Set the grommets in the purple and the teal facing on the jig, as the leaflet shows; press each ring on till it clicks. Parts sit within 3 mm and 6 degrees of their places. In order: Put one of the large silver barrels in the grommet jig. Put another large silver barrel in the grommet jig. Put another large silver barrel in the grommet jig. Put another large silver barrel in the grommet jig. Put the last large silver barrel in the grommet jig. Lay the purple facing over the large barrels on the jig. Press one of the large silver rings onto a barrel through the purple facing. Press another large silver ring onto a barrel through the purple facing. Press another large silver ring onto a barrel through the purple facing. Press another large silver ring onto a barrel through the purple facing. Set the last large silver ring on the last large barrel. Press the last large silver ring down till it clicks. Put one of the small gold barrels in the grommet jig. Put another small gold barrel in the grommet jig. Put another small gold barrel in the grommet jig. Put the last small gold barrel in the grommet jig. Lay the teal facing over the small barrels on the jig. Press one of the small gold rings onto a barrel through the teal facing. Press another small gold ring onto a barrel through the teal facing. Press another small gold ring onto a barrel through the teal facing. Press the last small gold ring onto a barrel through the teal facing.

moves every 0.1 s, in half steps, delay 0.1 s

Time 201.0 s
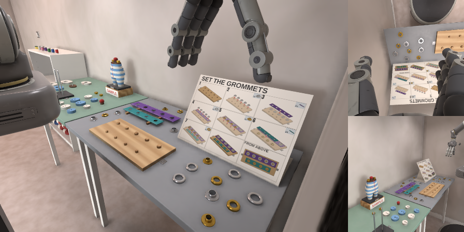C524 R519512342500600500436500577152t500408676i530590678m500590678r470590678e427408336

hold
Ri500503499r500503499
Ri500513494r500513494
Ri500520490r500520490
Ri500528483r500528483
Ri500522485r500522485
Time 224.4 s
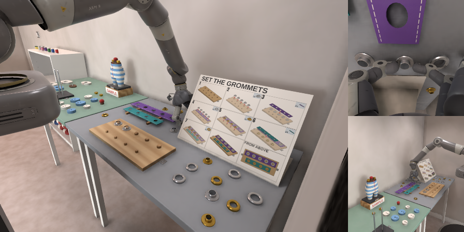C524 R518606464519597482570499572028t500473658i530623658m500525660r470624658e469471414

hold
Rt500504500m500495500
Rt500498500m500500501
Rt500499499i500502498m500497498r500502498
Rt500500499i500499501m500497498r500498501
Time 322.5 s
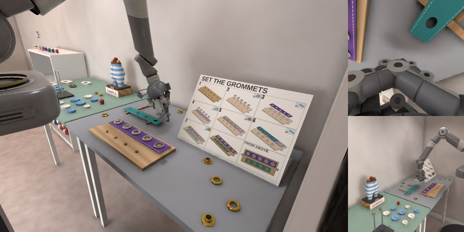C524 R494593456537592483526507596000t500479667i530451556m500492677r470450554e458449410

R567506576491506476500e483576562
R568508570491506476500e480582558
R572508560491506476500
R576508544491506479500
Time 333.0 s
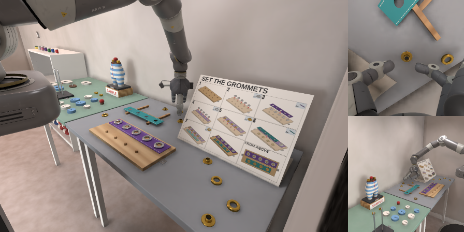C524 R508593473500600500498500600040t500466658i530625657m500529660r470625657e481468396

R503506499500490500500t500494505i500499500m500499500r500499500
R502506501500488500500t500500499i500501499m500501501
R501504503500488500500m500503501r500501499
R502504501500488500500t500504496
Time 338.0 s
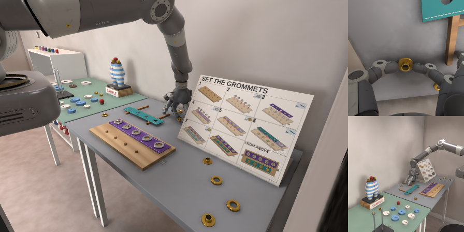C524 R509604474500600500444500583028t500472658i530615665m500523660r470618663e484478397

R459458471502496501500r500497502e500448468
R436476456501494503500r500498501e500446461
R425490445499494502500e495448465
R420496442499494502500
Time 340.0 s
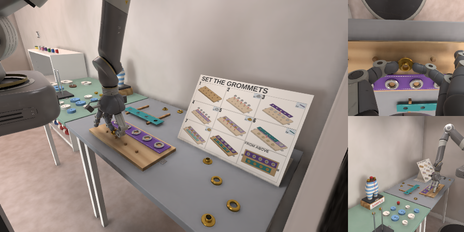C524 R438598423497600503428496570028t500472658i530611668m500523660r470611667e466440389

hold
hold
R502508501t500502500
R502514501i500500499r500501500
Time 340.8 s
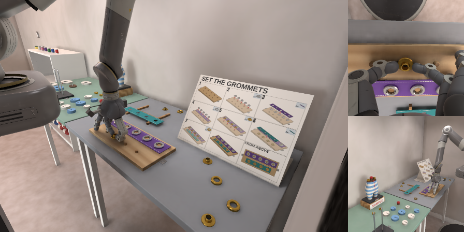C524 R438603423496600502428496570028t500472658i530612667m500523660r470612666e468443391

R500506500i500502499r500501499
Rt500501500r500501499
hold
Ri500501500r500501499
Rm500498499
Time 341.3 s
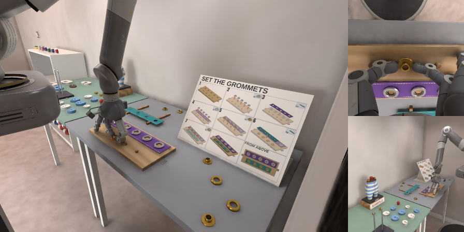C524 R438604423497600502428496570028t500472658i530614665m500523660r470614665e469444392

Rt500501500m500499500
R500500500t500499500i500500499m500501500r500500501
R500498500t500497500i500502498m500502500
R500496500t500496500m500504500r500499501
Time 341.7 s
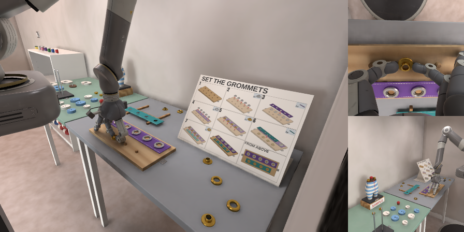C524 R438603423497600502428496570028t500472658i530615665m500523660r470615665e469444392

R500488500t500497500i500503498r500500499
R501480503i500506495m500504500r500502498
R507468516i500508493m500502500r500504497
R517462531500502500500i500509492r500506495
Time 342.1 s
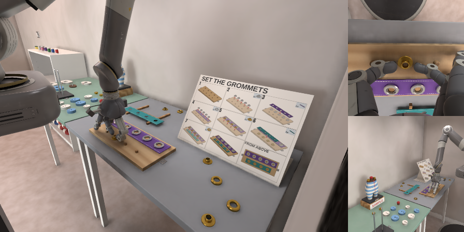C524 R438601423497600503428496570035t500469658i530614666m500527660r470611668e468442391

R531472557498504499500i500508493r500507495
R542490580498506499500r500512489
R547498590500506500500i500507494r500512489e527536509
R549500591500506500500t500501500e527542513
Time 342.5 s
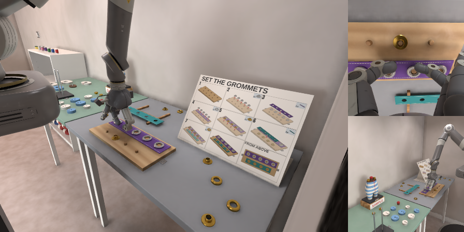C524 R444595435497600502430497572036t500469658i530618663m500528660r470616665e467441389

R550500589501506498500i500503497r500506495e523542520
R547500590501504498500i500504496r500503497
R549500591499506497500i500504496r500503497
R549500591499506497500i500505496r500503497
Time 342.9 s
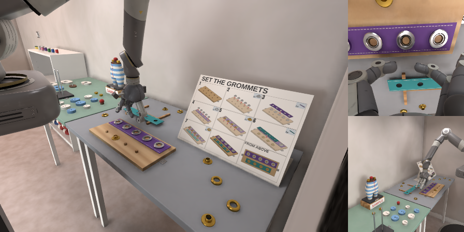C524 R455595455498600502433497574036t500469658i530620661m500528660r470622660e473450393

R546500592501506498500
R547500590501506498500i500504496
R549498591501506498500i500502498e500552539
R549498591501506498500i500501499
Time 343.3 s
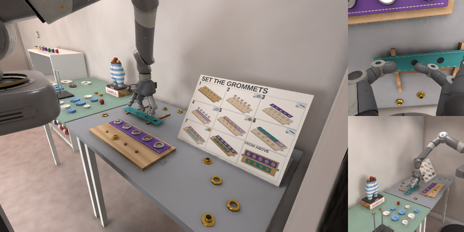C524 R466595476499600501437499578036t500469658i530624658m500528660r470624657e473460402

R547500590501506498500
R547500590499504497500
R547502587499504497500
R546502584501506498500
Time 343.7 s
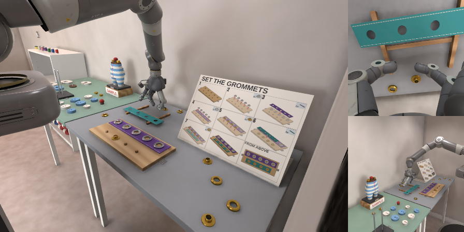C524 R478595498499600499440500580036t500469658i530625657m500528660r470625657e469477416

R542510575501506498500
R535518564
R523522541502502497500
R512520519502502497500
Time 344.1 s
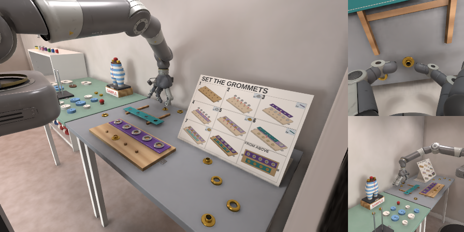C524 R486598514499600499443500582036t500469658i530625657m500528660r470625657e462493426

R506512506
hold
R500500500
hold
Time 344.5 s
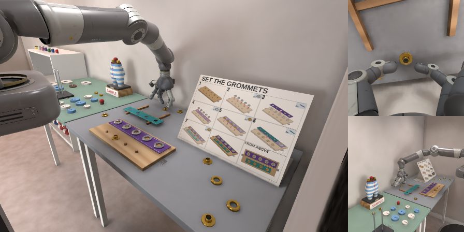C524 R487600515500600500444500583036t500469658i530625657m500528660r470625657e461495427

hold
hold
R500508500
R500518500
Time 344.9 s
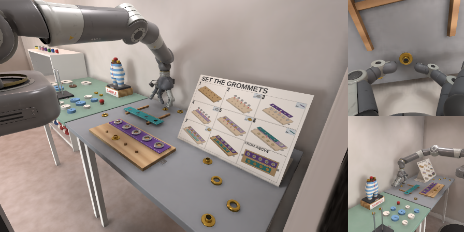C524 R487600515500600500444500583036t500469658i530625657m500528660r470625657e461494427

R499528502
R499530502
R500524500
R501516498
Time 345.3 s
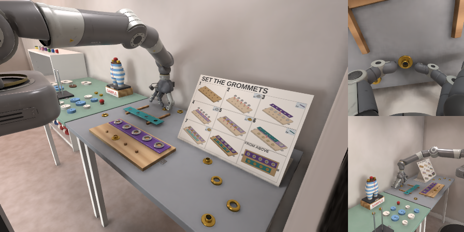C524 R487606515500600500444500583036t500469658i530625657m500528660r470625657e460500428

R500508500
hold
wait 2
Rt500505500m500495500
hold
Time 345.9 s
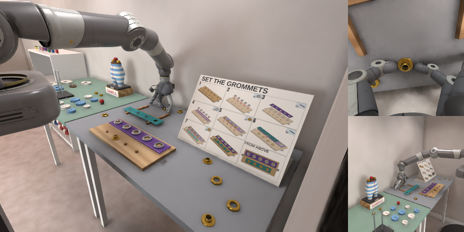C524 R487608515500600500444500583034t500470658i530625657m500527660r470625657e460500428

hold
Rt500503500m500495500
Rt500498500m500500501
Rt500499499i500496503m500498499r500497503
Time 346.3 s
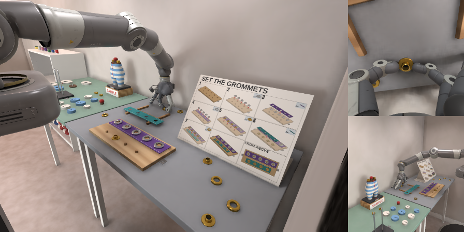C524 R487608515500600500444500583027t500473658i530625657m500523660r470625657e460500428

R501500498i500493506r500493506
R501494498t500502500i500493506m500497499
R502486501t500502500i500493506r500494505
R500478500i500493505r500494504
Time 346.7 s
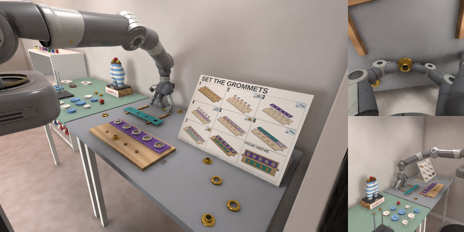C524 R487607515500600500444500583027t500472658i530619662m500522660r470619662e460500428

R498466496m500497499r500495504e512474491
R493450489500502500500i500497502r500496503
R480450475i500498502r500496502
R463468456499502502500t500502499r500498501
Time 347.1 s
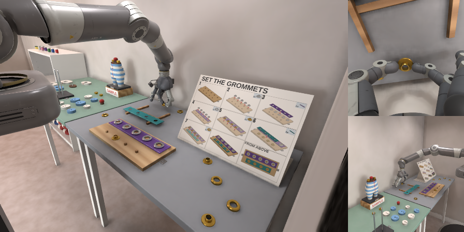C524 R486598513500600500444500583026t500473658i530613666m500522660r470613666e463493426

R452486440499502502500i500498501r500498501
R444494428i500501499
R439496421499504502500e520434454
R436498419i500499500e515442458
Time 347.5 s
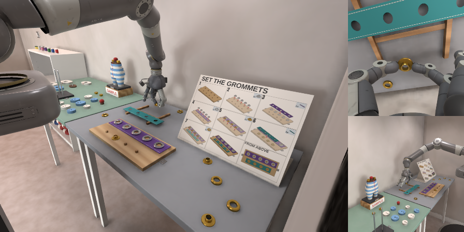C524 R475595500500600500446500584026t500473658i530612667m500522660r470611667e468476417

R438500420497502501500e508446463
R438500420497502501500
R436502419499504502500
R438500420499504502500
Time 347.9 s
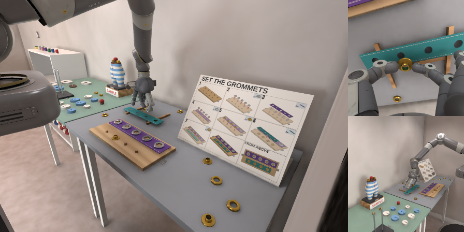C524 R459595479500600500448500585026t500473658i530610668m500522660r470611668e469460407

R438500420
R438500420499502502500e488460481
R438500420499504502500e485462482
R438500420e479462488
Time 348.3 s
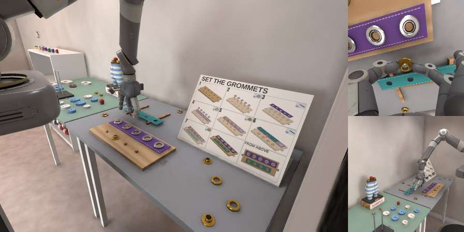C524 R445595462500600501450500587026t500473658i530610668m500522660r470611668e466449402

R437500422497502501500e473464494
R438500423e469466498
R440502424500502500500e467470502
R447506432500504500500
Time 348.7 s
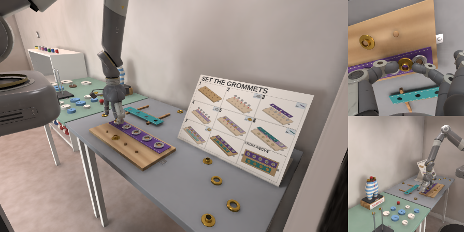C524 R433595446500600500451500587026t500473658i530610668m500522660r470611668e460443401

R456510444
R472514465
R485516482
hold
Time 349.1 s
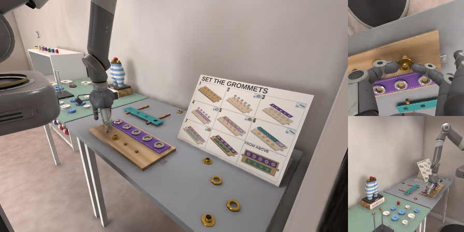C524 R425598436500600500453500588026t500473658i530610668m500522660r470611668e454439404

R499502497
hold
hold
R500508500
R500516500i500501500
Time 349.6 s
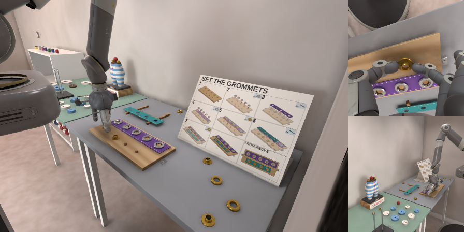C524 R424598436500600500453500588026t500473658i530610668m500522660r470611668e454440405

R500518500i500502499r500501499
R499518502i500502499r500502499
R500516500i500502499
R502512501i500502498r500502499
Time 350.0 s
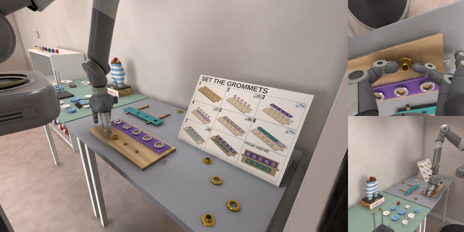C524 R424602436500600500453500588026t500473658i530611667m500522660r470611667e454443408

Ri500502499r500501499
Rm500498500r500501499
Ri500501499
Rr500501499
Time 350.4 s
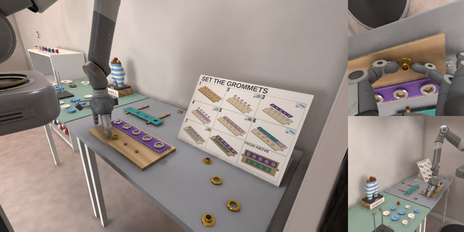C524 R424604436500600500453500588026t500473658i530615665m500522660r470613666e454444409

Rt500501500i500501499
Rm500499500
Rt500499500i500501500m500501500r500500501
R500498500t500498500m500503500
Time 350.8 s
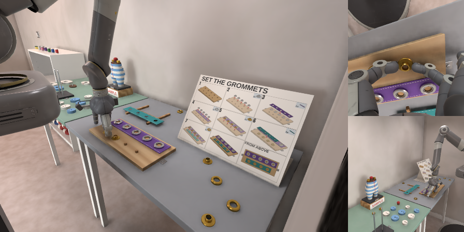C524 R424604436500600500453500588026t500473658i530615665m500522660r470614665e454444409

R500496500t500496500i500499501m500504500r500499501
R501488498i500503498m500505500r500502498
R502480497t500498500i500506495m500504500
R516468493500498500500i500507494r500506495
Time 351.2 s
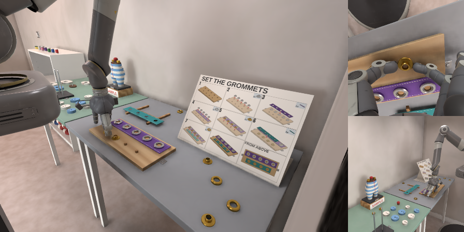C524 R425602436500600500453500588034t500470658i530616664m500527660r470612667e454442407

R536462486500494500500i500506495r500507494
R562472473500488500500i500504496
R584488463499486502500
R595498460499486502500i500501499
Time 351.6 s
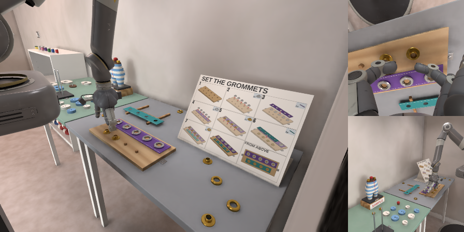C524 R432595432500600500448500585036t500469658i530624658m500528660r470613667e456437399

R596500461500486500500i500505496e547502435
R596500461500484500500i500505496e545504434
R595500460498484499500e538506434
R596500458499484497500e535508435
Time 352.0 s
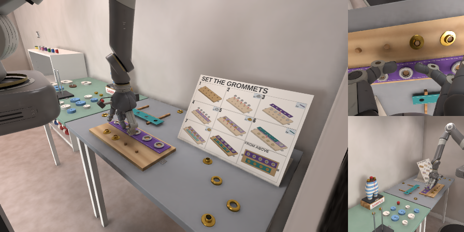C524 R453595424499600500439499579036t500469658i530624657m500528660r470613666e467436384

R596500458501484498500e534510434
R595500460500486500500e531512435
R595500460498486499500e528516435
R597500459499484497500
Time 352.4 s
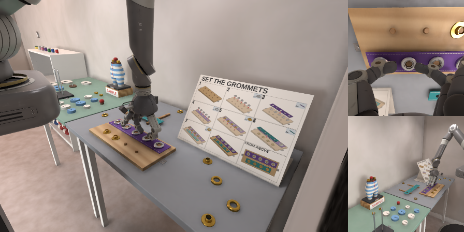C524 R474595414499600500430499571036t500469658i530623658m500528660r470613666e474439368

R597500459500484500500
R596500461500484500500
R595500460501486498500
R595500460499486497500
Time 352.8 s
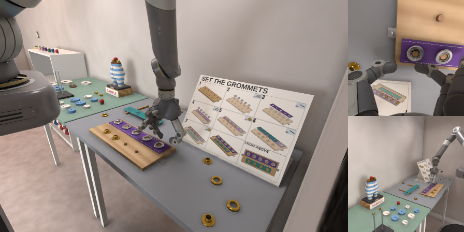C524 R498595404499600500420499561036t500469658i530623658m500528660r470613666e481445351

R595500460498484499500
R595500460500484500500
R592502461501486498500e518536457
R580510465499488497500e519538467
